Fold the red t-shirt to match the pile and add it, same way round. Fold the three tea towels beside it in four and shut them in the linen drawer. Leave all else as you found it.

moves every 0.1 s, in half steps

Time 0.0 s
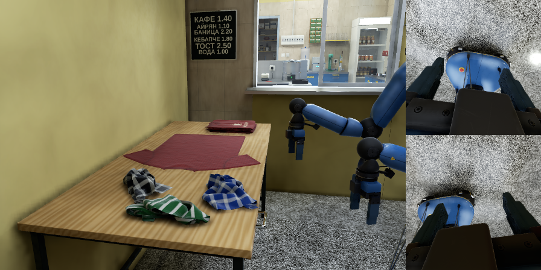C514 R608619612500600500493500600094e683583593 L634635496500600500493500600094e711590479

hold
E490497
E465491
E432483
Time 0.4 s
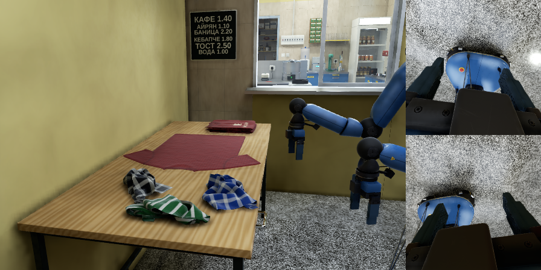C514 R608619612500600500493500600094e683583593 L634635496500600500493500600094e711590479

E404475
E389471
E394472
E417479
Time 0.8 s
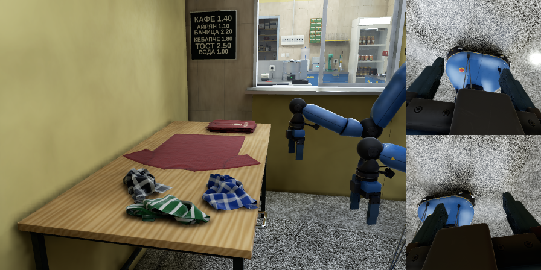C514 R608619612500600500493500600094e683583593 L634635496500600500493500600094e711590479

E451487
hold
hold
hold
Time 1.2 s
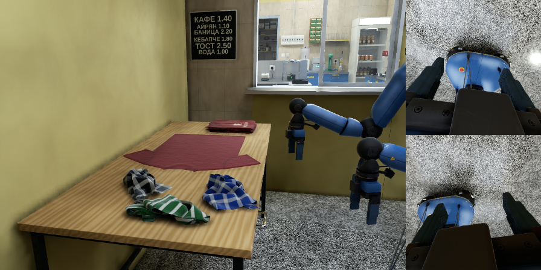C514 R608619612500600500493500600094e683583593 L634635496500600500493500600094e711590479

hold
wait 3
B502496499
B504490497
B507483495
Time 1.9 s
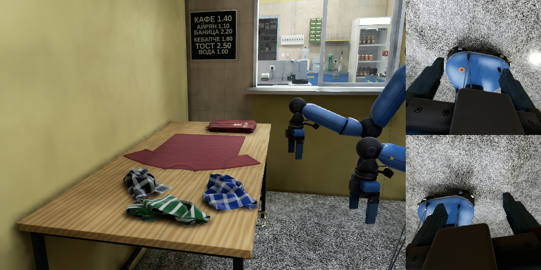C514 R608619613500600500494500600094e682583595 L633635497500600500494500600094e710590481

B510477493
B512470492
B514465491
B516460489
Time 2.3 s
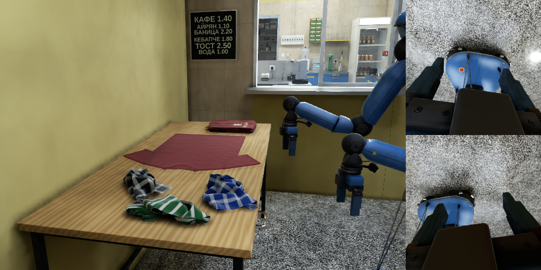C514 R604619629500600500496500600094e678583608 L626635513500600500496500600094e703590494

B518456487
B520451486
B521447485
B522443484
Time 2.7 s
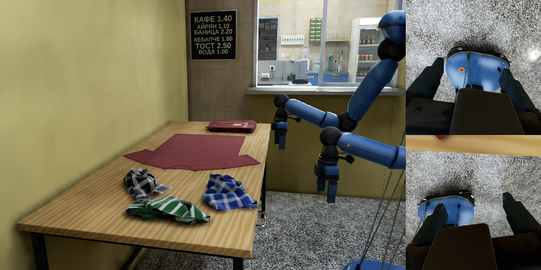C514 R599619656500600500501500600094e671583632 L616635539500600500500500600094e691590516

B524440483
B525438483
B526436482
R500500500 B526435482
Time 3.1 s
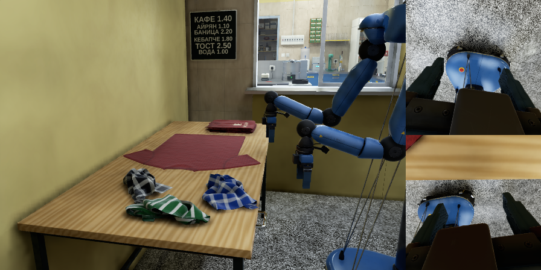C514 R593619691500600500506500600094e664583663 L604635573500600500506500600094e678590546

B526434481
B526434481
B526434482
B526435482
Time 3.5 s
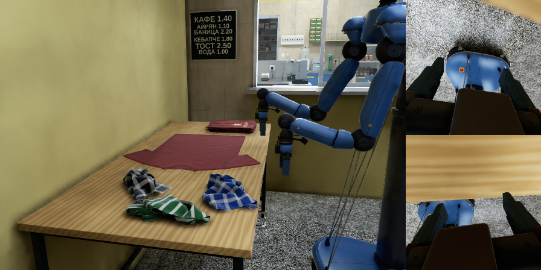C514 R589619728500600500512500599094e659583696 L594635609500600500511500599094e666590579

B525437482
B524440483
B523443484
B521447485
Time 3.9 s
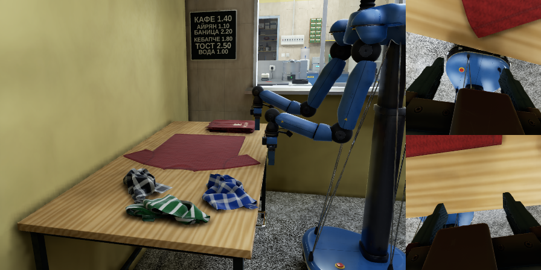C514 R588619762500600500517500599094e656583726 L586635644500600500517500599094e657590609

B520451486
B518455487
B517459489
B514465490
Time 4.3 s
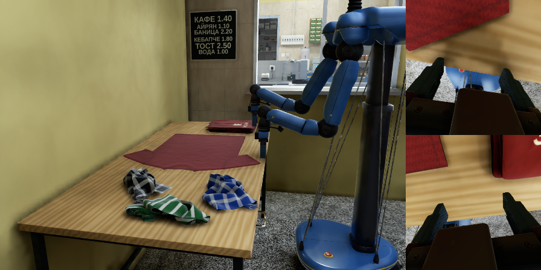C514 R588619788500600500521500598094e654583750 L581635670500600500521500598094e650590633

B512471492
B510477493
B507483495
B504489497
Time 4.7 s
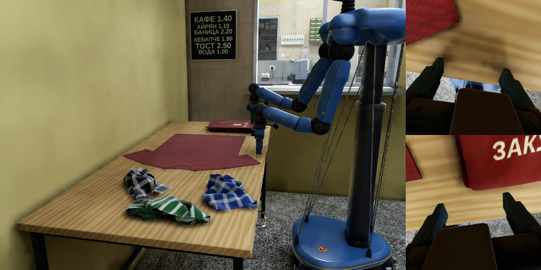C514 R588619802500600500523500597094e654583762 L579635684500600500523500597094e647590645

B502495499
hold
hold
hold
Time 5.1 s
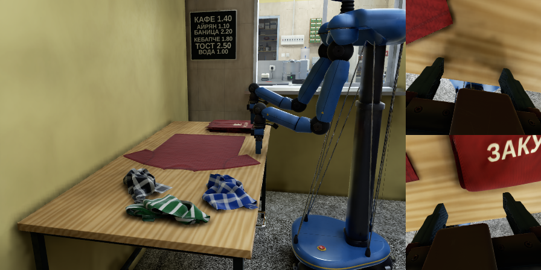C514 R588619803500600500523500597094e654583763 L579635685500600500523500597094e647590646

hold
hold
hold
E513501
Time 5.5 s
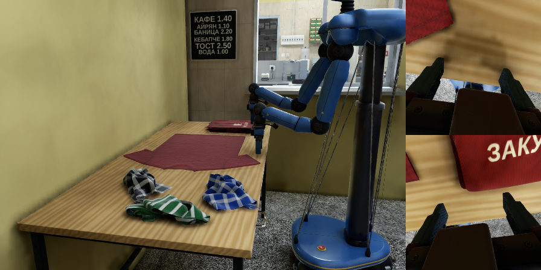C514 R588619804500600500523500597094e654583763 L579635685500600500523500597094e647590646

E541503
E575506
E603508
E617509
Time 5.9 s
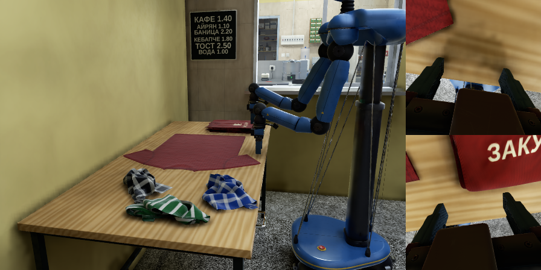C514 R588619803500600500523500597094e654583763 L579635685500600500523500597094e647590646

E614508
E593506
E559504
hold
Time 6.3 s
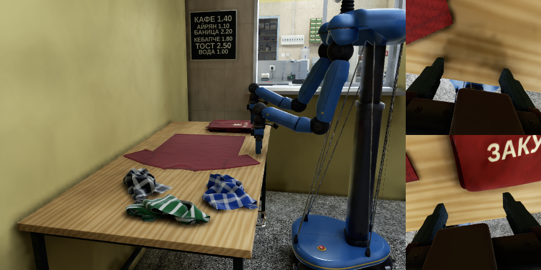C514 R588619803500600500523500597094e654583763 L579635685500600500523500597094e647590646

hold
hold
hold
hold
hold
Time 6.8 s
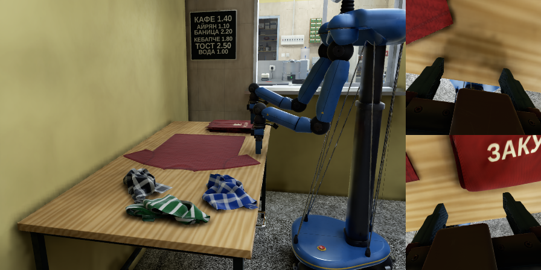C514 R588619803500600500523500597094e654583763 L579635685500600500523500597094e647590646

R497500495500494500460 L500496498500506500460
R493500489500488500460 L497492495500512500460
R490500482500480500460 L494486491500520500460
R486502475500472500500 L493482487500528500500
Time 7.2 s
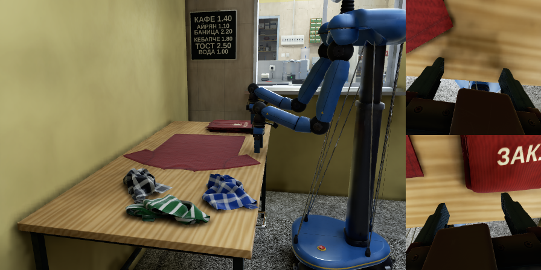C514 R586619800500600500511500599081e653583763 L578633684500600500535500594086e647590646

R483504471500468500460 L492480481500534500500
R481504472500466500468 L491482479500534500467
R481504472500464500500 L489484480500534500500
R481506472500464500500 L489486478500536500500
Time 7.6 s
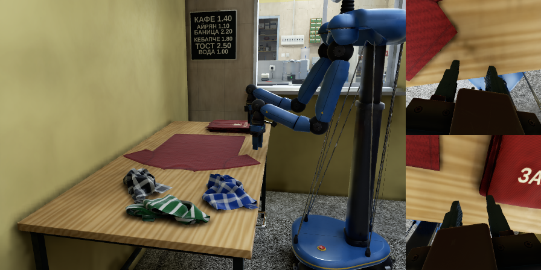C514 R582620794500600500485500599042e652583760 L575629679500600500558500581046e646590646

R481506474500466500500 L490488476500536500500
R481506474500466500500 L490490476498536500500
R483508473498466500500 L490494476498534500500
R484508475498464500500 L490496474500534500500
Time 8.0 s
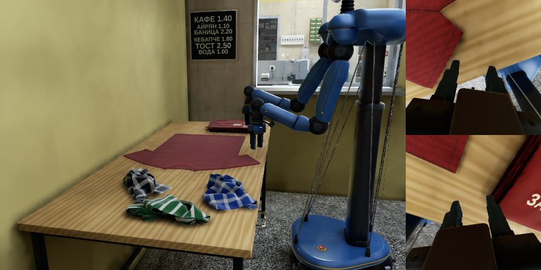C514 R578622788500600500459500591042e650583759 L573627674500600500578500563046e645590645

R484508475500464500500 L489496472500536500500
R482508475500466502500 L487498472500536500500
R482510477500466502500 L487502470500534500500
R484512477500464500500 L488504468500534500500
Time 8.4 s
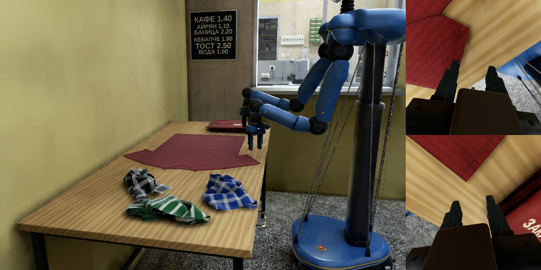C514 R574624783500600500436500577042e648582757 L570627667500600500592500539046e644590644

R484514477500464500500 L490504465500536500500
R485514479500466500500 L487506464498536500500
R485516479500466500500 L487510462498536500500
R485518479500464500500 L487512460500536500500
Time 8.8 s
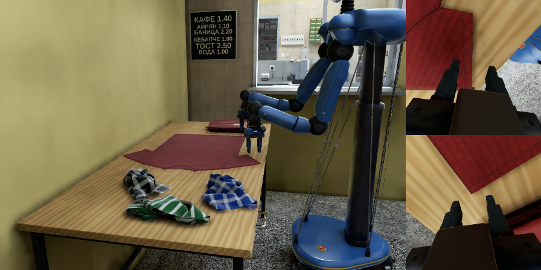C514 R571628778500600500417500557042e647582755 L568629659500600500599500513046e643590642

R485518479500464500500 L486512458500534500500
R485520481500466500500 L486514458500534500500
R486520483500466500500 L486516458500534500500
R486518485499468502500 L488516460500532502500
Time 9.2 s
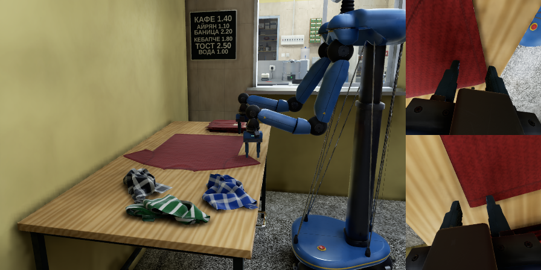C514 R567633774500600500405500532042e645581754 L564632650501600500599499486046e642590641

R491514488499478502500 L493514469500524502500
R496508493500486500500 L495510481498514500500
R498502499 L498504492498508500500
R500500500500498500500 L500500498
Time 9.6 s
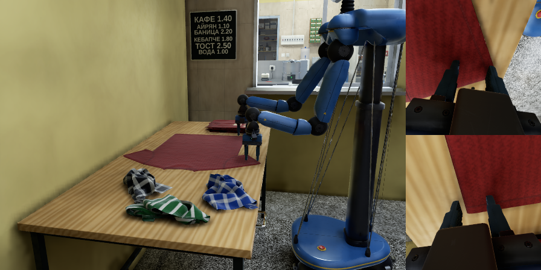C514 R566634773500600500403500523042e644580754 L563634646500600500597500476046e642590640

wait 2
R500500500
hold
R500502500 L500502500
R498508500 L500508500
R496512501 L500512498
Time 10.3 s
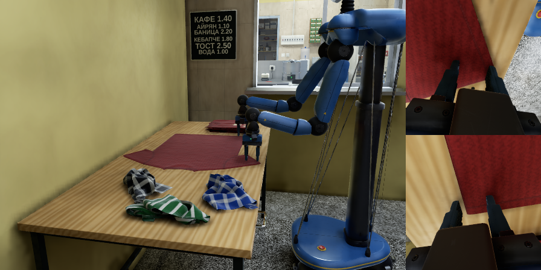C514 R566635773500600500403500523042e644580754 L563635646500600500597500476046e642590640

R497512503 L498512499500498500500
R497512503 L498510500
R497512503 L500510500
R496508501 L500510500
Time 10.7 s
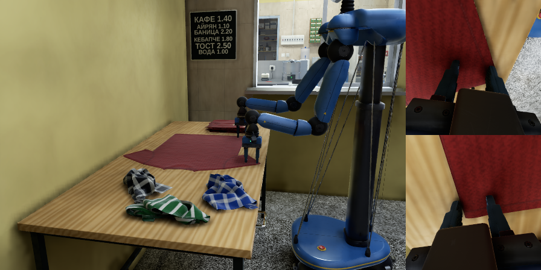C514 R565638773500600500403500523042e643580754 L563638646500600500597500477046e642590640

hold
hold
R500506500500500498497 L500504498500500498497
hold
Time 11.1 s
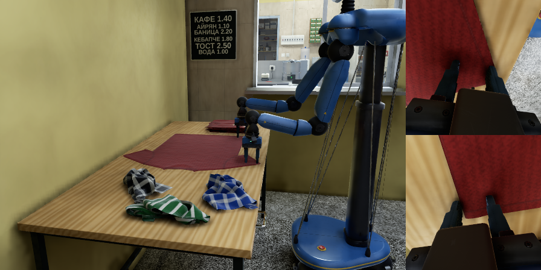C514 R565638773500600500403500523042e643580754 L563638646500600500597500477046e642590640

R500504500 L500504500
R500504500500500500497 L500504500500500500497
hold
R502504500500500498497 L500504500500500500497
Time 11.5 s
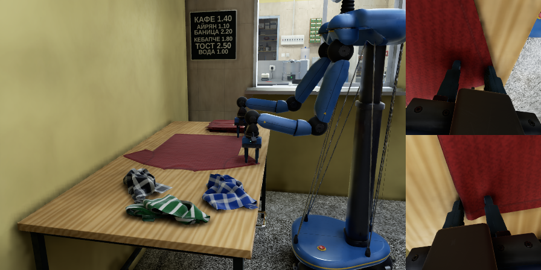C514 R565638773499600500403499523036e643580754 L563638646500600500597500477041e642590640

hold
R502504500500500498497 L500504500500500500497
hold
R502506500500500498497 L502504500500500500497
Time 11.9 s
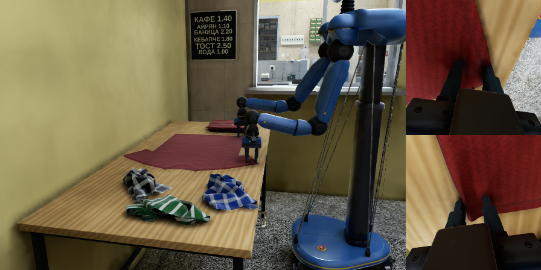C514 R565638773499600500403499523031e643580754 L563638646500600500597500477036e642590640

hold
R504504499500500498497 L502504500500500498497
hold
R502506500500500498497 L500504500500500500497
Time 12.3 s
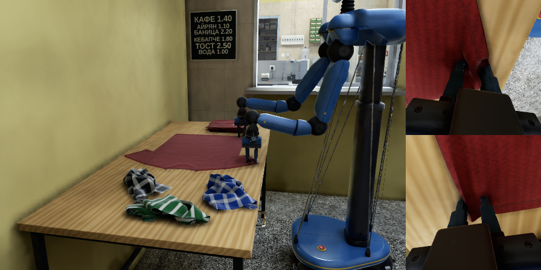C514 R565638773499600500403499523025e643580754 L563638646500600500597500477031e642590640

hold
R504504499500500498497 L502504500500500500497
hold
R502506500500500498497 L500504500500500500497
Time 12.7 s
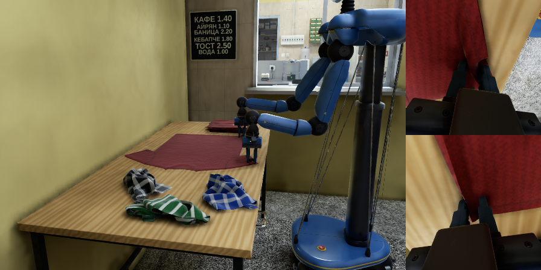C514 R565638773500600500403500523020e643580754 L563638646500600500597500477025e642590640

hold
R502504500500500498497 L500504500500500498497
hold
R502506500500500500497 L500504500500500500497
